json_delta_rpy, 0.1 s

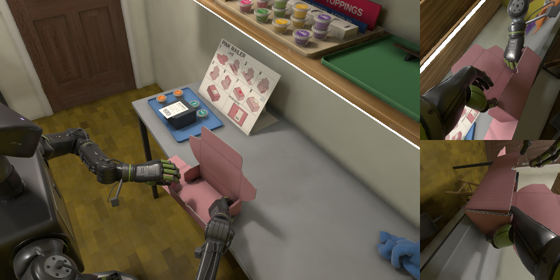R 569 -119 821, 70 3 -71, -5 100 -1, 5, tips 12 38 124, 21 57 124, 4 58 124, -13 59 122, -27 60 109. L 436 59 900, 70 -9 -70, -57 53 -63, 29, tips 13 -25 124, 21 -69 125, 4 -69 126, -13 -70 121, -27 -72 109. Base. Camera 188 -631 1775, 37 63 -68, 86 -50 0

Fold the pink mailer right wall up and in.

{"right": {"position": {"x": -0.1, "y": -0.4, "z": 0.0}, "grip": 0.00}, "left": {"position": {"x": -10.1, "y": -4.2, "z": -1.7}, "rotation": {"roll": -4.6, "pitch": 0.1, "yaw": 4.0}, "grip": 0.31}}
